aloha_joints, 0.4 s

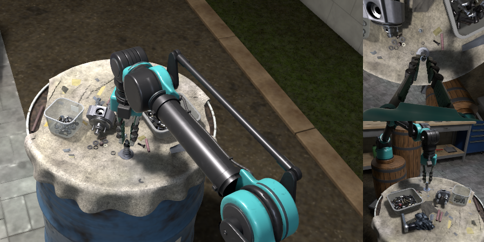R joints -53 51 91 0 90 -137, 717 634 74, 0 0 -100, 18 -98 0, 18. Camera -99 260 1009, 70 19 -69, 36 -93 11
[-0.926, 0.889, 1.596, -0.003, 1.568, -2.393, 0.15]

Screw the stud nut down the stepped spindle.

[-0.926, 0.890, 1.594, -0.004, 1.569, -2.410, 0.07]
